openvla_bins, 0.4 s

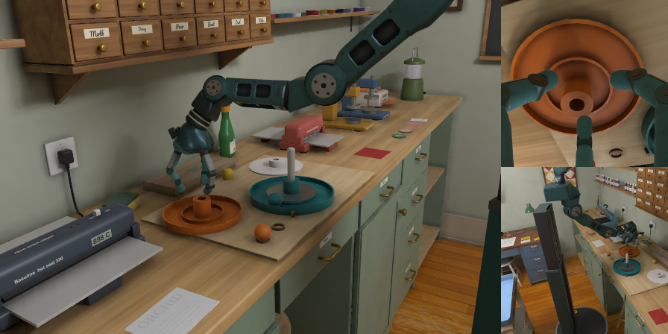R -134 45 1165, 4 95 32, 98 -11 20, 61, tips 0 -39 152, 33 19 152, -33 19 152. Base. Camera 502, -4 -94 -33

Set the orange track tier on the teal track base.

129 129 126 128 128 128 105 128 128 128 128 128 128 128 128 128 128 128 128
